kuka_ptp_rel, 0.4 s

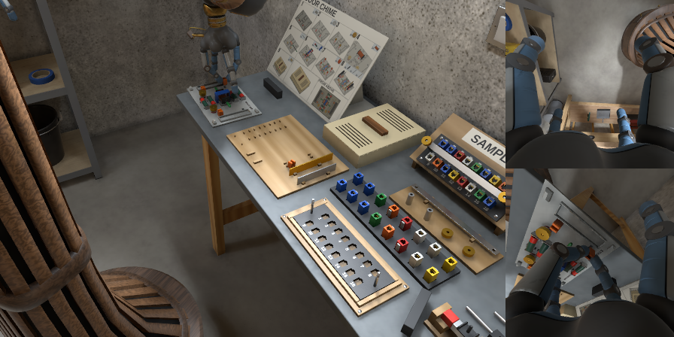R joints 1 64 -92 53 68 -82 90, 726 56 42, -6 -14 -99, 83 -56 3, 9, tips 0 -14 178, 116 0 177, 0 14 178, -116 0 176. L joints 3 75 94 126 -75 -96 -15, 293 654 277, 0 0 -100, 39 -92 0, 195, tips 0 110 179, 110 0 179, 0 -110 179, -110 0 179. Torso joints 532. Base. Camera -300 -779 788, 61 43 -66, 57 -82 0

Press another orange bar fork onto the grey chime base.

R: PTP_REL {A1 0.08, A2 -0.20, A3 0.07, A4 -0.22, A5 0.18, A6 0.39, A7 -2.63}
R: GRIP(0.0)
